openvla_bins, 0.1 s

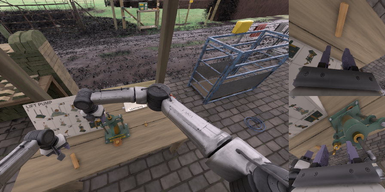R -263 132 573, 0 68 74, 100 0 0, 50. L -470 306 583, 0 67 74, -74 50 -45, 34. Base. Camera 1521, 0 -67 -74

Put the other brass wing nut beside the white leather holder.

128 128 128 128 128 128 28 128 128 128 128 128 128 91 128 128 128
